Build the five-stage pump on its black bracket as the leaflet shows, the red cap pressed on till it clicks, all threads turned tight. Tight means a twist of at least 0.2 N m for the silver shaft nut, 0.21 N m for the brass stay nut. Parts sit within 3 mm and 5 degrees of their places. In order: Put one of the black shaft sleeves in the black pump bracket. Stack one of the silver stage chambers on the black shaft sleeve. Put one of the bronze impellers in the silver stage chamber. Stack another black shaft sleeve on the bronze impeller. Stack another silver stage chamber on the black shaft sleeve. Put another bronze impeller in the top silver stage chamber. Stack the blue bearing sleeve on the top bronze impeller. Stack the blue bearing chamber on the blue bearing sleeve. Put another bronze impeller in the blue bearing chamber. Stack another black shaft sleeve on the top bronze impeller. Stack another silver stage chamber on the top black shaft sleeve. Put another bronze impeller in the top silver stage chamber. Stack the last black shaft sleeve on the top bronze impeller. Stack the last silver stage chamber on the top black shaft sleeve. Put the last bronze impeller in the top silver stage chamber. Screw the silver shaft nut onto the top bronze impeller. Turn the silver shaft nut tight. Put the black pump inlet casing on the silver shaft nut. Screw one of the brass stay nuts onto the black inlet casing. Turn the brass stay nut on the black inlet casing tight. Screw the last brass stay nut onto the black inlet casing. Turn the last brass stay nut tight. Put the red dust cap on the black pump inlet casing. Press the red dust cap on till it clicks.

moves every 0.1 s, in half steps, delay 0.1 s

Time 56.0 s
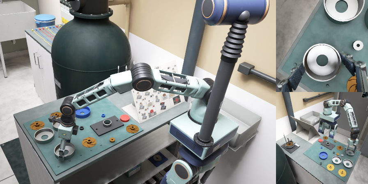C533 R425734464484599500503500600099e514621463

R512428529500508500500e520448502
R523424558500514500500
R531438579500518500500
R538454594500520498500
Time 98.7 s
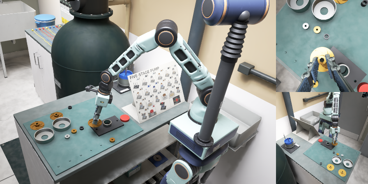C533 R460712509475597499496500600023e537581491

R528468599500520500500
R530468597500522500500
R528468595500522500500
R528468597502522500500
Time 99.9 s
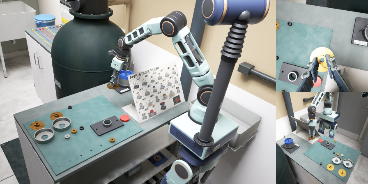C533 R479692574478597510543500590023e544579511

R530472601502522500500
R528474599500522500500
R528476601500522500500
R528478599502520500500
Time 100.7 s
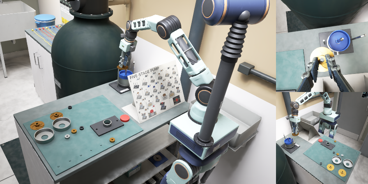C533 R491682618484597517569499572023e542593533

R524500598502518502500
R516518570502512500500
R507528539
R501518514e495516510
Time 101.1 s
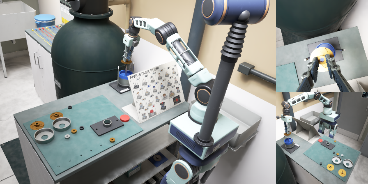C533 R495685636485597518576499565023e543605545

Re494506499
hold
hold
R500520500498502500500
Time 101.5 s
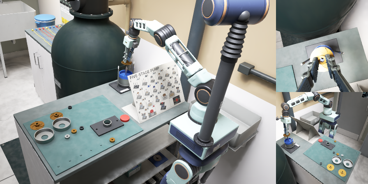C533 R496686637485597519576499565023e542605545

R500540500498506500500
R500544500
R498534498
R500522500
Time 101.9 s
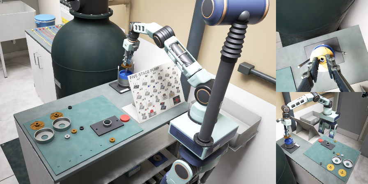C533 R495694638486597519578500563023e541608546

R500518500
R500516500
R500518498
R500532500
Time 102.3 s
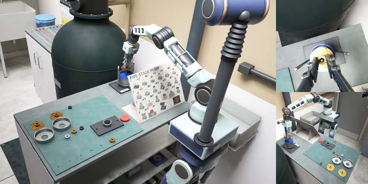C533 R495698637486597519578499563023e541610546

R500542500
R500550500
R500548500
R500536500
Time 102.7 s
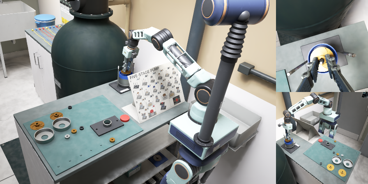C533 R495708637486597519578500563023e539614548

R500518500
R500506500
R500502500
hold
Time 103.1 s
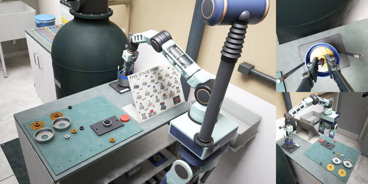C533 R495711638486597519578499563023e539615548

hold
R500500500500500500515
hold
hold
hold
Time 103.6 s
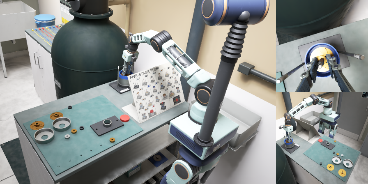C533 R495711638486597519578499563037e539615548

hold
hold
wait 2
R500478500
R500452500
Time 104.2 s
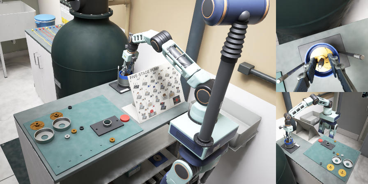C533 R495710638486597519578499563038e539614548

R500422500
R500406496
R494410479500496500500e502458474
R481424460500490500500
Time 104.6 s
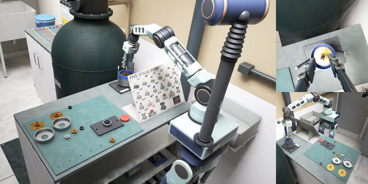C533 R495691636485597519577500564038e541606544

R468452433500484500500
R463482415500480500500
R458500406500478500500
R456508404500476500500
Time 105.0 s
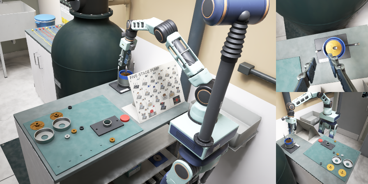C533 R487685618482597517567499574038e541594532

R456514406500476500500
R454516408500476502500
R454518408500476502500
R455518410500476500504e492484457
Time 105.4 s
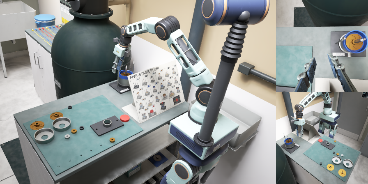C533 R477688598478597514553499585038e540587522

R454520408500476500500
R455520410500476502500
R457522410500474502500
R457524410500474502500
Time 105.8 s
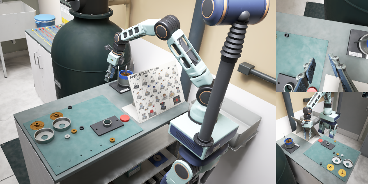C533 R467693577475596510535499594042e539585514

R457526410500476502500
R457528410500476502500
R460530408500476500500
R460534408500476500500
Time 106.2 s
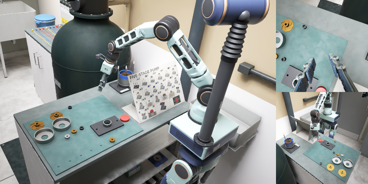C533 R458699557473596506517499598042e537585509

R459534410500476502500e480510476
R461534410498476502500e478512476
R463536411498476502500
R461538410500478502500
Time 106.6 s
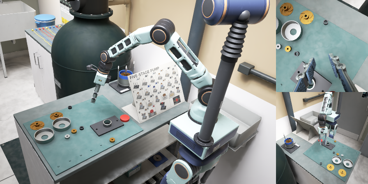C533 R450707537472596500499500600042e532588503

R461536410500480502500
R461536410500480502500
R463542419500482502500
R470550425498484502500
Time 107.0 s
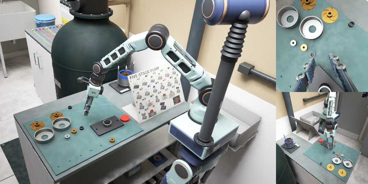C533 R441716518471596496484499599042e526593498

R480552452500490502500
R492544481
R498526496
R500508500
